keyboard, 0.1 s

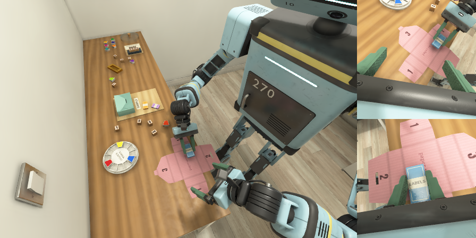R 52 725 381, 21 71 -67, -95 0 -30, 35. L 96 586 200, -54 67 51, 69 1 72, 110. Base. Camera 1573, 0 79 62, 100 0 0

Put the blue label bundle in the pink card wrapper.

R> d3 f4 s5 x3
